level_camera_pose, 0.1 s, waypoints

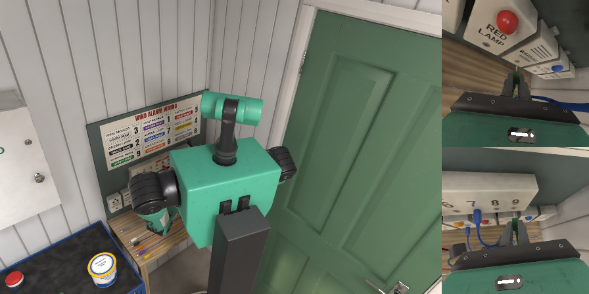R -95 1078 1336, -29 73 62, 71 -28 65, 12. L -102 1229 1330, -14 59 79, 60 -59 54, 12. Base. Camera 1342, 5 59 81, 100 -9 0
R476769584471573562571472565012 L474807583486559579560441554012 B500500500

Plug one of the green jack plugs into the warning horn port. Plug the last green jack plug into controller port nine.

R475769586471573562571472565000 L473807584486559579560441554000 B499500500
